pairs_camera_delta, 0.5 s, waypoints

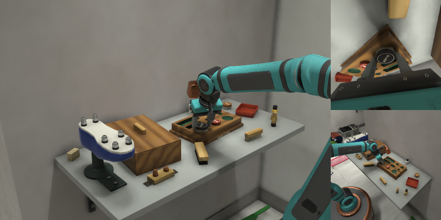R 142 55 1353, -10 70 71, -96 13 -26, 53. Camera 640, -2 -92 -38

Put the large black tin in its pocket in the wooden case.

position x=+0 y=+12 z=+5 grip=-10
